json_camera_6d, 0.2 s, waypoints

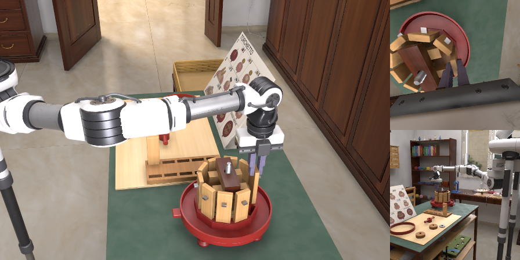R 157 103 1066, -1 83 55, 99 -8 14, 11. Base. Camera 858, 2 -83 -56
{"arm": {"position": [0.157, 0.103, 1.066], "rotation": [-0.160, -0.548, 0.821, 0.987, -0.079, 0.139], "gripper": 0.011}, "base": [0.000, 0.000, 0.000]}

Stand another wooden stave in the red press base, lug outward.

{"arm": {"position": [0.157, 0.112, 1.072], "rotation": [-0.159, -0.548, 0.821, 0.987, -0.078, 0.139], "gripper": 0.000}, "base": [0.000, 0.000, 0.000]}
